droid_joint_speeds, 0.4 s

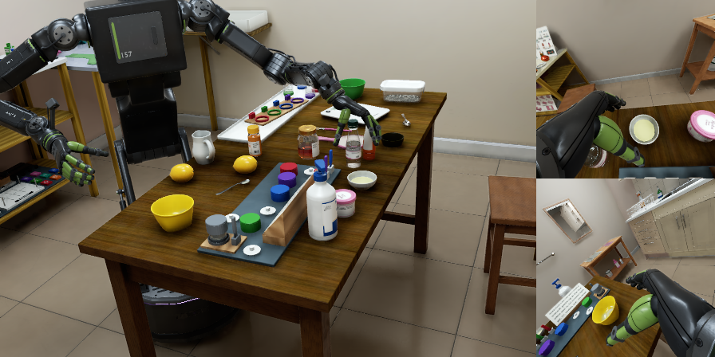R joints 8 66 -37 117 -4 -13 139, 470 -200 926, 35 85 -39, 93 -38 -1, 96, tips 15 -12 123, 21 106 124, 4 106 125, -13 107 122, -28 104 102. L joints 29 44 -11 77 20 -67 73, 586 510 876, 35 -18 -92, -44 -90 1, 96, tips 15 11 124, 21 -103 125, 4 -104 125, -13 -105 122, -28 -103 103. Torso joints 439. Base. Camera 1904 -155 1514, -86 25 -45, 32 94 -9

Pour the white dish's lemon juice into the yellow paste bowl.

[-1.42, -0.39, 1.21, 0.23, -0.46, 0.35, 0.07, 0.00, 0.000, 0.000, 0.000, 0.000, 0.000, 0.000, 0.000, 0.000, 0.000, 0.000, 0.000, 0.000, 0.000, 0.000, 0.000, 0.23, -0.29, -0.12, -0.57, -0.28, 0.31, 0.10, 0.00, 0.000, 0.000, 0.000, 0.000, 0.000, 0.000, 0.000, 0.000, 0.000, 0.000, 0.000, 0.000, 0.000, 0.000, 0.000, 0.000, 0.000, 0.000, 0.000]
